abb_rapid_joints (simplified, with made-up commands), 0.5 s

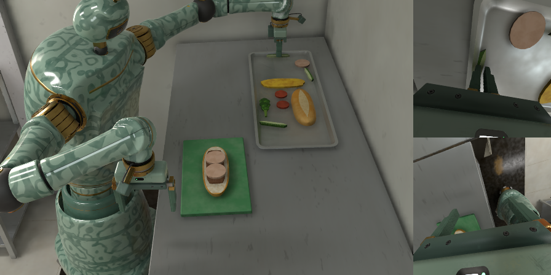R joints 141 73 -104 116 -119 127 -110, 454 -362 958, 0 0 -100, -95 -31 0, 110. L joints 117 72 -101 53 129 -109 32, 511 654 844, 0 0 -100, 29 -96 -1, 8. Torso joints 164. Base. Camera 918 -1048 1774, -32 73 -61, 93 36 -6
T_ROB_R: MoveAbsJ [141.1,73.3,-104.4,115.6,-118.9,127.4,-110.4], v10, fine, tool0;
T_ROB_R: g_MoveTo 110.0;
T_ROB_L: MoveAbsJ [116.6,72.1,-101.5,52.9,128.6,-108.9,32.4], v10, fine, tool0;
T_ROB_L: g_MoveTo 8.0;
Set_torso [164.0];
Set_base [0.0,0.0,0.0];

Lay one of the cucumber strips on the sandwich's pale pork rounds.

T_ROB_R: MoveAbsJ [141.1,73.2,-104.4,115.6,-118.9,127.4,-110.4], v10, fine, tool0;
T_ROB_L: MoveAbsJ [116.5,72.5,-101.4,55.6,128.4,-108.4,34.6], v30, fine, tool0;
T_ROB_L: g_MoveTo 9.0;
Set_base [-0.1,0.0,0.0];
